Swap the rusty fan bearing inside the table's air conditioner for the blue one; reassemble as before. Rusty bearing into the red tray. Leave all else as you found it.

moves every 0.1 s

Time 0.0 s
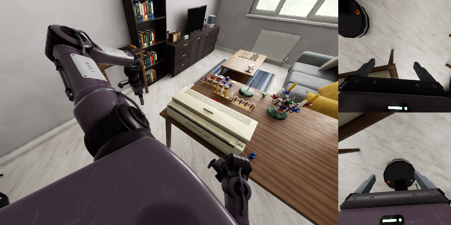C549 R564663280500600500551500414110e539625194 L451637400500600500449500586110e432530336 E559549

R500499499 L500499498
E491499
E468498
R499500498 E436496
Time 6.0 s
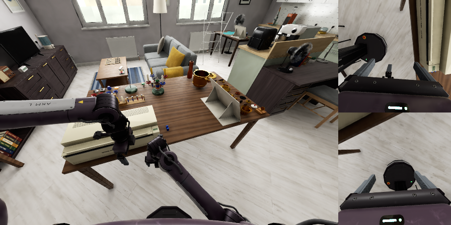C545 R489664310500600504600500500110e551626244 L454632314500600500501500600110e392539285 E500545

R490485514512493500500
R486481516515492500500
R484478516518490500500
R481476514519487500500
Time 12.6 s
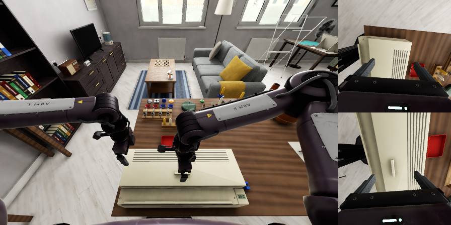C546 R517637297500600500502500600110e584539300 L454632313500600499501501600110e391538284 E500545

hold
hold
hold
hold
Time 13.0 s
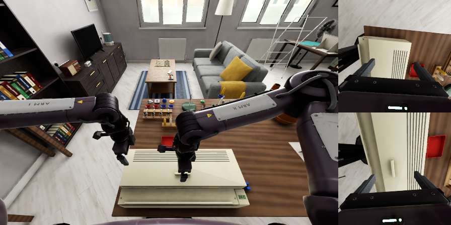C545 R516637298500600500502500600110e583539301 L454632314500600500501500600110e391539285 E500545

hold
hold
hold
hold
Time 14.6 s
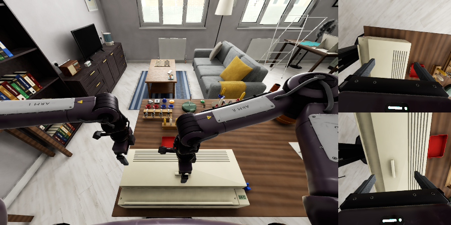C545 R517640297500600500502500600105e584541301 L454632314500600500501500600110e391539284 E500545

R507515493500500500460
R505508495500500500460
R503502497500500500460
hold
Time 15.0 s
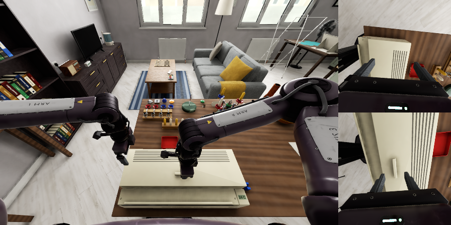C545 R519644295500600500502500600047e585543301 L454632314500600500501500600110e391539284 E500545

hold
hold
R500509499
R500519499
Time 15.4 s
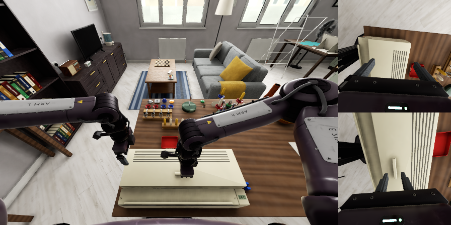C545 R519644295500600500502500600036e585544301 L454632314500600500501500600110e391539284 E500545

R500524499
R501525499
R500523499
R501518499e496509502
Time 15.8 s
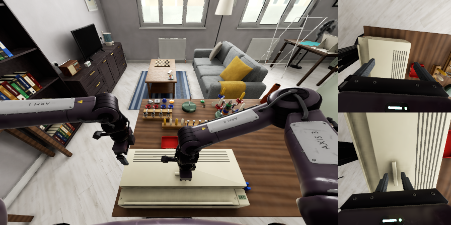C546 R519655295500600500502500600036e583551302 L454632314500600500501500600110e391539284 E500545

R501510499501500501500
hold
hold
R500499499500500500464
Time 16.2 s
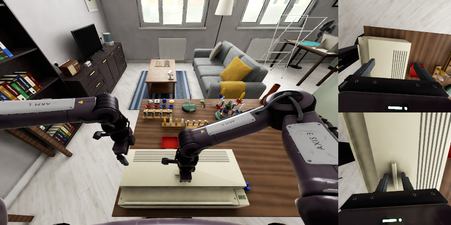C545 R519659295500600500502500600036e582553302 L454632314500600500501500600110e391539285 E500545

hold
hold
hold
hold
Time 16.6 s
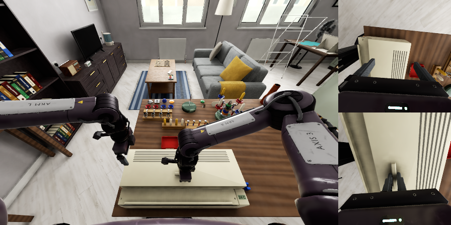C546 R519659295500600500502500600012e582553302 L454632314500600499501501600110e391539284 E500545

hold
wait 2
R501491499
R501482499
R502468499
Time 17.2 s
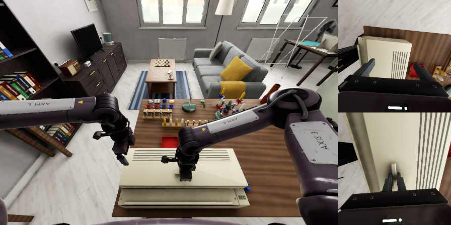C546 R519654295500600499502501600012e583551302 L454632314500600499501501600110e391539284 E500545

R507459500501502500500
R522465502501507500500e528478486
R539479504500511500500e541485478
R550490504500514500500e550493470
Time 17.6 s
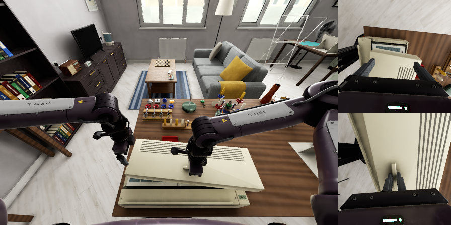C545 R531642296499600499514501599012e595543296 L454632314500600500501500600110e392539284 E500545

R553496505501515500500e547498466
R553499505501515500500e543501462
R552498505501516499500
R552499504500516499500
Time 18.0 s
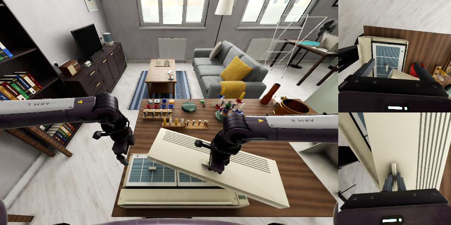C546 R553642298499600500537501593012e615543278 L454632314500600499501501600110e391539284 E500545

R551499504500516499500
R552498505501516499500
R552498505501516499500
R552499505500515499500
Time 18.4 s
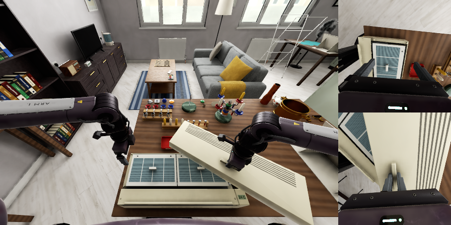C545 R576642300499600500558501581012e627547256 L454632314500600500501500600110e391539284 E500545

R551500505500515499500
R550502505501516499500
R550504505501516499500
R550506505500515499500
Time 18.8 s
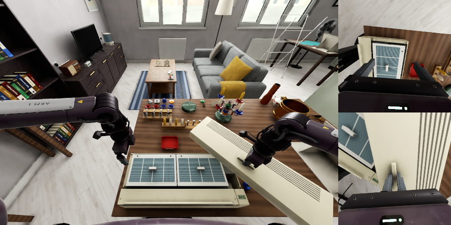C545 R599644303498600500576502565012e631552241 L454632314500600500501500600110e391539285 E500545

R550507505500515498500
R549510505501515498500
R548512505501515499500
R548513505500515499500
